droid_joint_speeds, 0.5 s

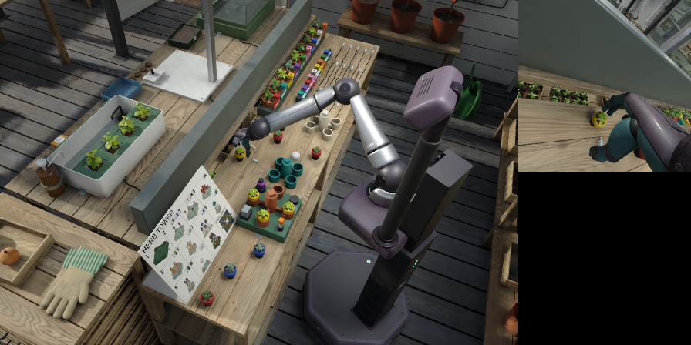R joints 10 62 54 84 84 -51 -96, 657 207 133, -1 0 -100, 100 -9 -1, 69, tips 15 5 124, 24 89 125, 6 89 125, -10 40 66, -22 39 59. Torso joints 703. Base. Camera -344 1018 1461, 48 -44 -75, -65 -76 3

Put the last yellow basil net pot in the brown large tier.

[-0.02, 0.18, -0.07, -0.25, -0.01, 0.11, -0.16, 0.28, 0.000, 0.000, 0.000, 0.000, 0.000, 0.000, 0.000, 0.000, 0.000, 0.000, 0.000, 0.000, 0.000, 0.000, 0.000, 0.000, 0.000, 0.000, 0.000]
